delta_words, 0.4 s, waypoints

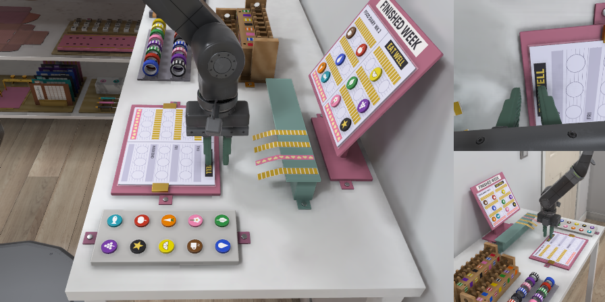R 6 539 595, 3 100 0, -100 3 -4, 22. Camera 564, 3 66 75, 100 -5 0

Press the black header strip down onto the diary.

R up 1 near 1 tipaway 0 close 1
